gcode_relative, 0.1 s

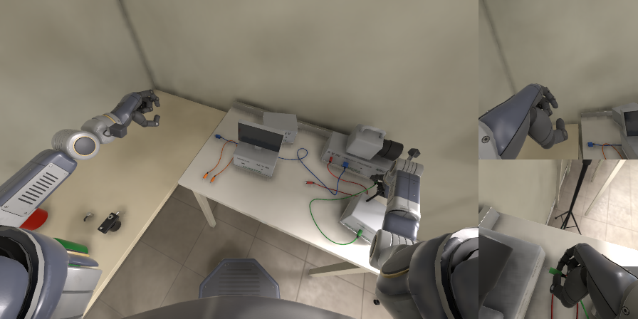R 475 -586 48, 54 18 -82, -46 -75 -47, 0, tips 19 35 106, 19 56 108, 6 46 62, -10 44 56, -22 42 50. L 558 252 373, 50 -50 -71, -82 -1 -57, 12, tips 17 -28 107, 18 -66 108, 6 -43 74, -10 -40 66, -21 -39 60. Base. Head 0 56. Camera 104 0 777, 56 0 -83, 0 -100 0

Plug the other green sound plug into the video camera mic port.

T1 G91 G1 X0.8 Y-0.2 Z0.1 A0.5 B0.5 C1.2 S0.0
T2 G91 G1 X0.0 Y0.0 Z0.0 A0.0 B0.0 C0.0 S12.3
